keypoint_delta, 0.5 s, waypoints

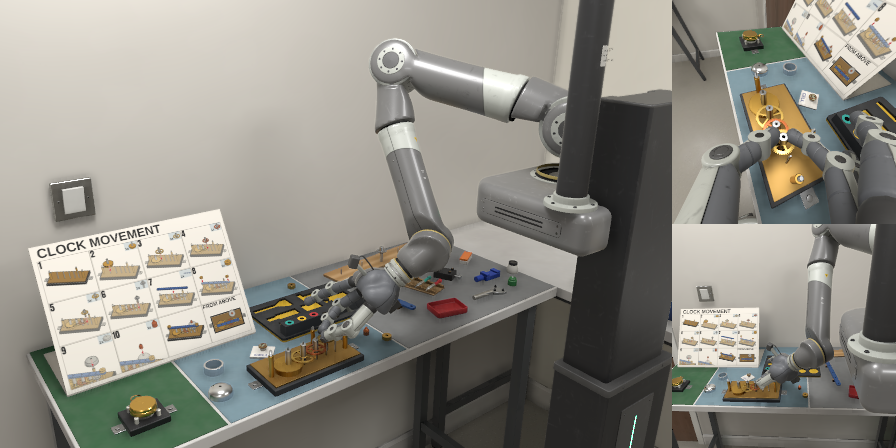R -16 656 1178, -77 62 -14, -21 -4 98, 6, tips 0 -17 176, 30 95 177, 0 13 178, -30 95 176. Camera 1599, 0 34 94, 100 0 0

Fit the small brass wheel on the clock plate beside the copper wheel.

R500513500499499506501500494t500512495i500500500m500485494r500500500
